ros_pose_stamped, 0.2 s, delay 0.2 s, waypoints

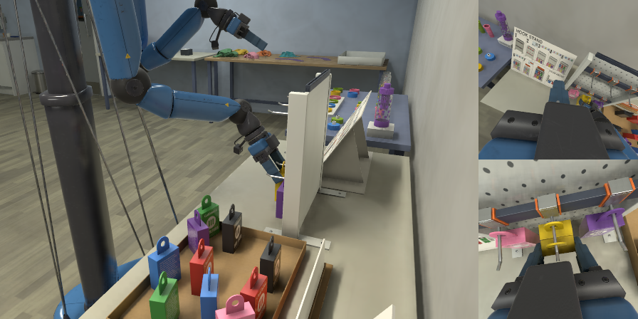R 507 -176 852, 53 -31 -79, -50 -86 0, 60. L 490 88 1198, 80 -25 -54, -25 -97 7, 0. Base. Camera 258 -1136 1301, 12 92 -38, 99 -13 0
right_pose: {position: {x: 0.5068, y: -0.1761, z: 0.8518}, orientation: {x: 0.914, y: -0.247, z: 0.311, w: 0.085}}
right_gripper: {position: 0.0601}
left_pose: {position: {x: 0.4903, y: 0.0884, z: 1.1976}, orientation: {x: 0.873, y: -0.093, z: 0.470, w: 0.091}}
left_gripper: {position: 0.0000}
base: {forward: 0.0000, left: 0.0000, turn_left: 0.000}

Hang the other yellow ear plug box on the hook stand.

right_pose: {position: {x: 0.5059, y: -0.1758, z: 0.8514}, orientation: {x: 0.913, y: -0.247, z: 0.314, w: 0.084}}
right_gripper: {position: 0.0711}
left_pose: {position: {x: 0.4896, y: 0.0884, z: 1.1977}, orientation: {x: 0.875, y: -0.093, z: 0.466, w: 0.091}}
left_gripper: {position: 0.0003}
base: {forward: 0.0001, left: -0.0004, turn_left: 0.001}
